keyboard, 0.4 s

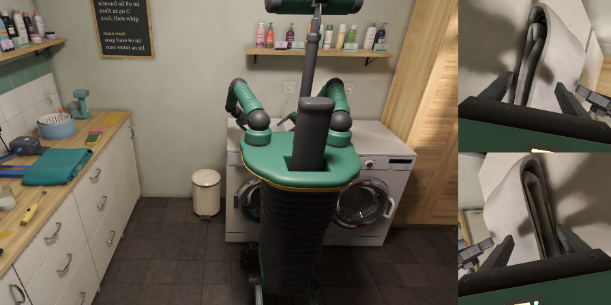R 400 844 1890, -68 69 25, 72 70 1, 85. L 198 844 1887, 67 69 27, 71 -70 1, 85. Base. Camera 869, 1 48 87, 100 -2 0

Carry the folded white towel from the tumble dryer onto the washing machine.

R> d2 f4 x3 L> a2 f3 x3
